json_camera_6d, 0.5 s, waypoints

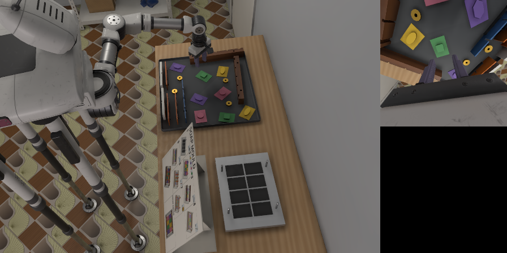R 53 -320 1689, 7 56 82, -67 64 -38, 41. Base. Camera 1336, -7 -56 -82
{"arm": {"position": [0.053, -0.320, 1.689], "rotation": [0.738, 0.523, -0.426, -0.671, 0.639, -0.377], "gripper": 0.041}, "base": [0.000, 0.000, 0.000]}

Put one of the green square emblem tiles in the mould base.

{"arm": {"position": [0.070, -0.270, 1.777], "rotation": [0.787, 0.475, -0.393, -0.612, 0.680, -0.404], "gripper": 0.041}, "base": [0.000, 0.000, 0.000]}
